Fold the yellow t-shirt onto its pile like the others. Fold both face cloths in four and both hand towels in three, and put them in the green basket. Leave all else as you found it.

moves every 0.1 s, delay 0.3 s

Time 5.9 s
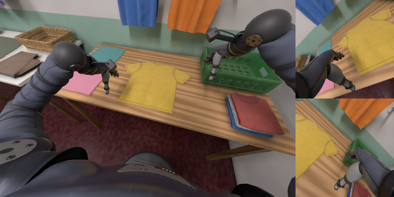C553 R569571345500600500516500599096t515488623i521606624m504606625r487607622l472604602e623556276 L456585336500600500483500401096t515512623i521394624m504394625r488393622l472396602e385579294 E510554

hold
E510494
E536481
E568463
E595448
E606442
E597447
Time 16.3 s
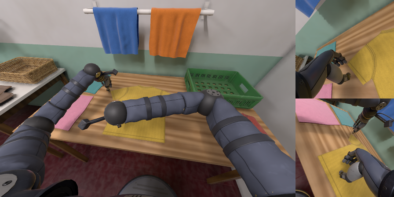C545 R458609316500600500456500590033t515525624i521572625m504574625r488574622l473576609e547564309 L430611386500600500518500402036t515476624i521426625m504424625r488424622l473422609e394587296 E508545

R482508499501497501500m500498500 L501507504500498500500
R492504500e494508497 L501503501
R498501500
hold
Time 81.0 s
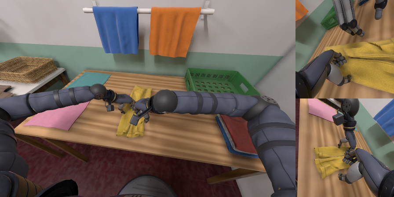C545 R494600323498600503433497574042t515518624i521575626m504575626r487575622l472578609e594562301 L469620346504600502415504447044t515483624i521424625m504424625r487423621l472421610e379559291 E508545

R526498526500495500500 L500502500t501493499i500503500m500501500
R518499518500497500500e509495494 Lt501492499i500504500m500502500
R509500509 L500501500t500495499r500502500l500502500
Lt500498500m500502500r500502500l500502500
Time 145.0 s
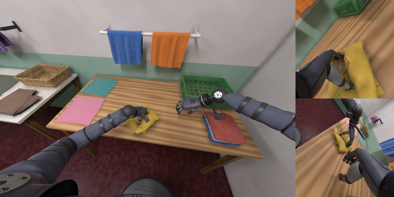C545 R556626347496598522401493509043t515518624i521576625m504576625r487576622l473579609e625566273 L490651352501600502453502412095t515509623i521403626m505394625r487393622l472396602e410612286 E508545

hold
hold
Li500504501m499499500
Lm499498500
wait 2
Lm500499501
Li501504501
Lt501499500
hold
Li500503500
hold
Li500502500m499498499
hold
Li500503501
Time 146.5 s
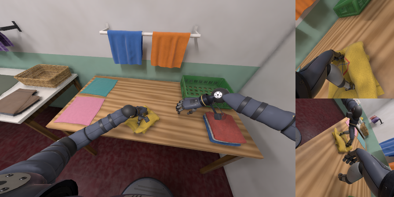C545 R556626347496598522401494509043t515518624i521576625m504576625r487576622l473579609e625566273 L490651352501600502453502412094t516508623i521403626m504394626r487393622l472396602e410612286 E508545

hold
Li500504501
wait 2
Lm500499500
hold
Lt500499500
hold
Li501503500
Lm500498500
Lt500499501
Li500503501
Li500504501
Lt499500500m500499500
hold
L501502500500504500500
L503502499500509500500i500504501
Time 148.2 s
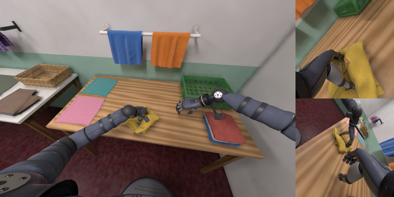C545 R556626347496598522401493509043t515518624i521576625m504576625r487576622l473579609e625566273 L490651352501600502453502412094t516507624i521404626m504394625r487393622l472396602e410612286 E508545

L503502499499511500500t501500500i500504501
L503502500499512500500
L504502500499512500500
L504502499499511501500
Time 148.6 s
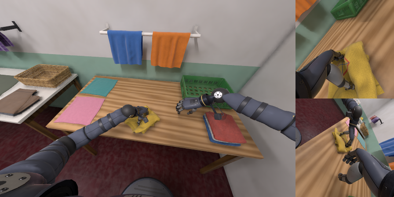C545 R556626347496598522401494509043t515518624i521576625m504576625r487576622l473579609e625566273 L491652352502600502443502418094t515508623i521404627m504394625r487393622l472396602e409611287 E508545

L504502499500511501500t499499500
L504502500500512500500i500502501
L504502500499512500500
L503502500499512500500i501502500m500498500
